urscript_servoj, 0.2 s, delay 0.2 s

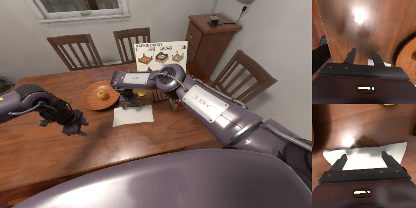R joints 84 -18 -125 39 -63 21 -21, 549 71 35, 0 0 -100, -10 -100 0, 108. L joints 105 69 -121 115 -72 -3 44, 403 324 117, 1 1 -100, 100 0 1, 50. Torso joints 718. Base. Head -12 56. Camera 126 -12 667, 54 -12 -83, -21 -98 0
servoj([1.4674, -0.3066, -2.1796, 0.6818, -1.0979, 0.3625, -0.3637]) # right
rq_move(5) # right
servoj([1.8365, 1.2035, -2.1188, 2.0032, -1.2580, -0.0510, 0.7666]) # left
rq_move(140) # left
set_torso([0.718])
set_base([0.000, 0.000, 0.0000])
set_head([-0.2078, 0.9763])

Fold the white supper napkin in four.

servoj([1.4183, -0.3343, -2.1967, 0.6036, -1.0916, 0.3648, -0.3856]) # right
servoj([1.8358, 1.2036, -2.1192, 2.0029, -1.2572, -0.0515, 0.7663]) # left
set_base([0.000, 0.000, -0.0003])
